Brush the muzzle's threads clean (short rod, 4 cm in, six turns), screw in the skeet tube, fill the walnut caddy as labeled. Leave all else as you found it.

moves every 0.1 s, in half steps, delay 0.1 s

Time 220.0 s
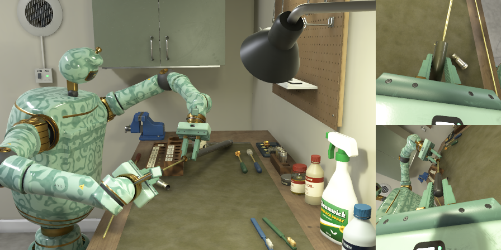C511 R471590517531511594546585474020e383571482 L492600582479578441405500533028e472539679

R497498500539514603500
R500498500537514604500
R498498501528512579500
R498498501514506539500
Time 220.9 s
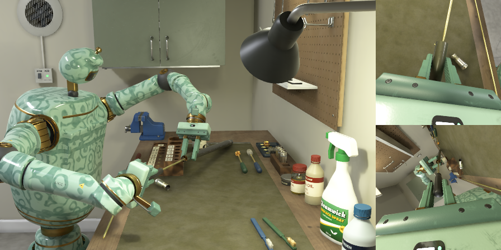C511 R471590517532511594462593502020e383569482 L492599582479578441405500533028e472539679

R498498501
hold
R498498501498500494500
R497498500492498483500
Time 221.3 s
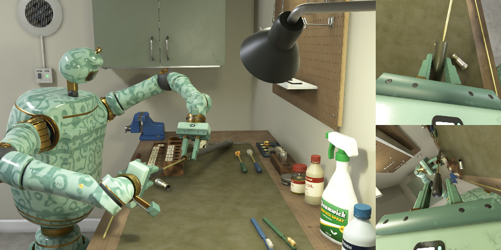C511 R471590517533511594464593502035e383569482 L492599582479578441405500533028e472539679

R497498500485494459500
R498498501472490426500
R498500501465488406500
R497500500463488400500
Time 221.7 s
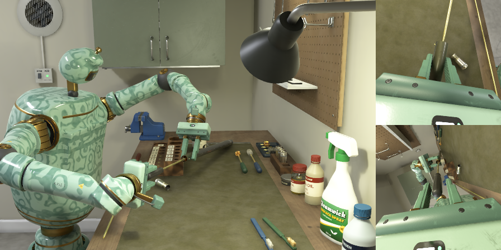C511 R471590517532511594503599487035e383571482 L492599582479578441405500533028e472539679

R497498500462488399500e496500501
R498498501461488397500
R497496502462488399500
R498498501462488399500
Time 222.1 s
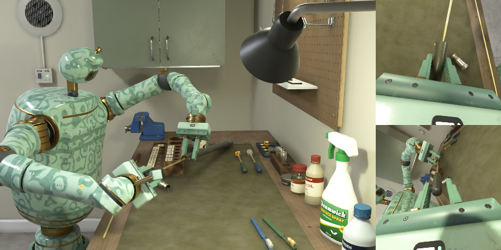C511 R471590517532511594577555467035e383572482 L492599582479578441405500533028e472539679

R498498501461488397500
R498498501461488397500
R497498500462488399500
R497498500462488399500
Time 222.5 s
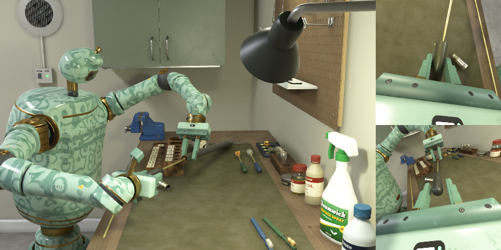C511 R471590517532511594593477471035e382574482 L492599582479578441405500533028e472539679

R497498500462488399500
R498498501462488399500e496502501
R498498501462488399500
R497498500462488399500
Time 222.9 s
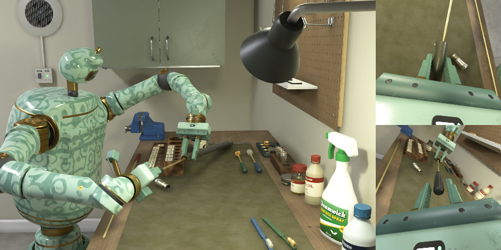C511 R471590517532511594558419490035e382576482 L492599582479578441405500533028e472539679

R496500501461488397500
R497498502461488397500
R498498501461488397500
R498498501461486397500e503502500
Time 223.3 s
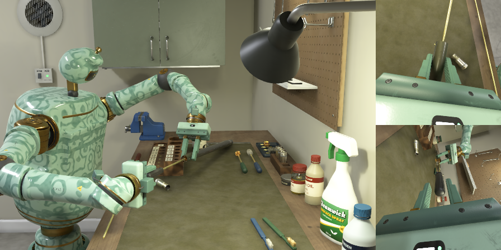C511 R471590517533511594485403517035e382578482 L492599582479578441405500533028e472539679

R497498500462486399500
R497498500462488399500
R498500501462488399500
R498498501462488399500
